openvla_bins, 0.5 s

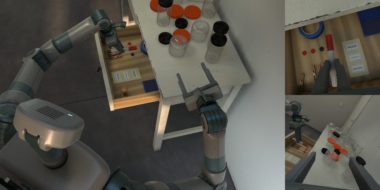R 189 -90 1159, -17 -67 73, 91 -40 -16, 90. L -110 -238 1558, 29 37 88, 17 89 -43, 16. Camera 2012, 3 -50 -87

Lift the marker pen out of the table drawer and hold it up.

103 129 147 112 147 73 133 160 133 48 175 163 173 0
